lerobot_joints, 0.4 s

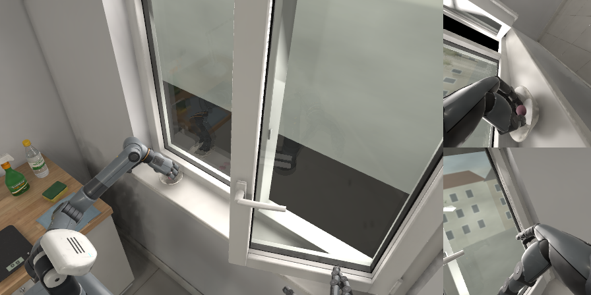R joints 13 57 65 130 76 -86 70, 396 -454 391, 74 58 -34, 67 -64 37, 96, tips 17 -13 122, 29 106 123, 6 107 125, -18 107 121. L joints 35 52 -6 97 82 -79 -61, 650 288 33, 44 2 -90, -18 98 -6, 11, tips 17 -28 123, 25 -62 125, 6 -50 124, -13 -50 121. Torso joints 619. Camera -6 -515 1127, 58 46 -68, 62 -78 0
{"right_j1.pos": 13.2, "right_j2.pos": 57.1, "right_j3.pos": 65.2, "right_j4.pos": 129.8, "right_j5.pos": 76.5, "right_j6.pos": -86.3, "right_j7.pos": 69.7, "right_grip.pos": 100, "right_thumb_x.pos": 16.8, "right_thumb_y.pos": -12.7, "right_thumb_z.pos": 121.9, "right_index_x.pos": 29.1, "right_index_y.pos": 105.9, "right_index_z.pos": 123.5, "right_middle_x.pos": 5.6, "right_middle_y.pos": 107.0, "right_middle_z.pos": 124.6, "right_ring_x.pos": -18.0, "right_ring_y.pos": 106.8, "right_ring_z.pos": 121.1, "left_j1.pos": 34.6, "left_j2.pos": 51.9, "left_j3.pos": -6.0, "left_j4.pos": 97.2, "left_j5.pos": 81.8, "left_j6.pos": -78.7, "left_j7.pos": -61.0, "left_grip.pos": 12, "left_thumb_x.pos": 16.5, "left_thumb_y.pos": -28.2, "left_thumb_z.pos": 123.5, "left_index_x.pos": 24.8, "left_index_y.pos": -61.6, "left_index_z.pos": 125.2, "left_middle_x.pos": 5.6, "left_middle_y.pos": -50.4, "left_middle_z.pos": 124.4, "left_ring_x.pos": -12.9, "left_ring_y.pos": -50.5, "left_ring_z.pos": 121.2, "t1.pos": 619.2}

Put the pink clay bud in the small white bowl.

{"right_j1.pos": 13.2, "right_j2.pos": 57.1, "right_j3.pos": 65.2, "right_j4.pos": 129.8, "right_j5.pos": 76.4, "right_j6.pos": -86.3, "right_j7.pos": 69.7, "right_grip.pos": 100, "right_thumb_x.pos": 16.8, "right_thumb_y.pos": -12.7, "right_thumb_z.pos": 121.9, "right_index_x.pos": 29.1, "right_index_y.pos": 105.9, "right_index_z.pos": 123.5, "right_middle_x.pos": 5.6, "right_middle_y.pos": 107.0, "right_middle_z.pos": 124.6, "right_ring_x.pos": -18.0, "right_ring_y.pos": 106.8, "right_ring_z.pos": 121.1, "left_j1.pos": 33.7, "left_j2.pos": 51.6, "left_j3.pos": -6.3, "left_j4.pos": 97.2, "left_j5.pos": 81.1, "left_j6.pos": -77.8, "left_j7.pos": -61.0, "left_grip.pos": 0, "left_thumb_x.pos": 18.3, "left_thumb_y.pos": -37.1, "left_thumb_z.pos": 121.4, "left_index_x.pos": 23.8, "left_index_y.pos": -53.0, "left_index_z.pos": 122.4, "left_middle_x.pos": 5.6, "left_middle_y.pos": -50.2, "left_middle_z.pos": 124.4, "left_ring_x.pos": -13.0, "left_ring_y.pos": -51.3, "left_ring_z.pos": 121.3, "t1.pos": 619.2}
